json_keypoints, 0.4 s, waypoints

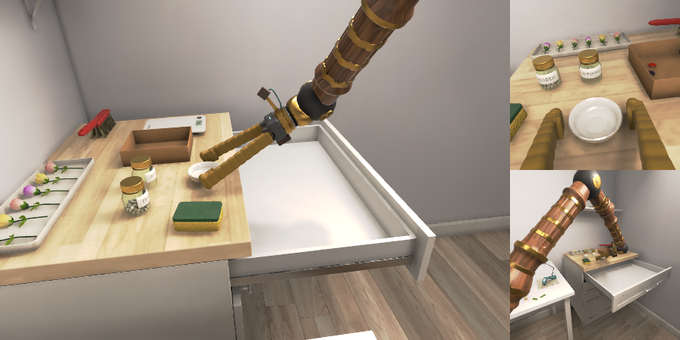R 1012 -235 176, 62 62 -49, 71 -70 0, 106. Camera 441 274 571, 56 -68 -47, -79 -61 -4
{"arm": {"points": [937.8, -308.9, 234.0, 967.4, -190.4, 175.5, 1056.4, -278.9, 176.0]}}

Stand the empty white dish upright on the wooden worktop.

{"arm": {"points": [935.5, -311.6, 238.7, 961.8, -190.2, 180.2, 1057.0, -284.0, 180.9]}}
